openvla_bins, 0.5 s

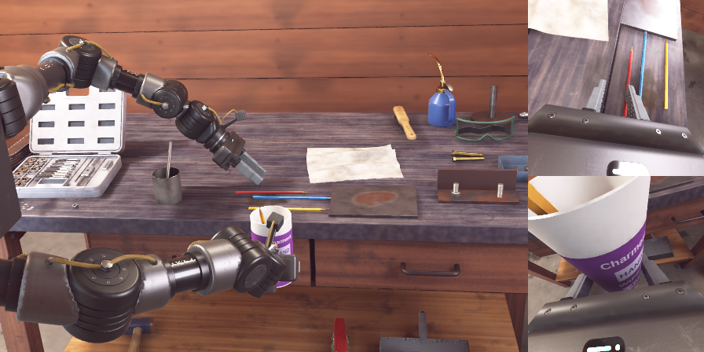R 19 173 1421, 14 10 99, 99 0 -14, 76. L -14 -2 1831, 74 64 18, -14 41 -90, 36. Camera 1609, -6 -91 -41

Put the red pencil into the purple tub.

128 128 128 128 128 128 162 99 138 115 130 117 140 83
